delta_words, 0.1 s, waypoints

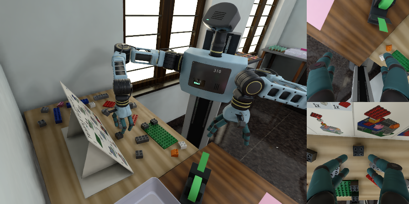R -105 564 657, 1 100 1, -62 -1 79, 46, tips 19 -31 131, 19 31 131, -19 30 131, -19 -30 131. L 318 433 493, 0 100 0, -97 0 25, 112, tips 19 66 131, 19 -66 131, -19 -66 131, -19 66 131. Base. Camera 624, 4 53 85, 100 -8 0

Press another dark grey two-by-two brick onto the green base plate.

R left 1 down 7 near 1 tipaway 0 close 1t500500500i500500500m500499500r500500500 L right 0 B500500500
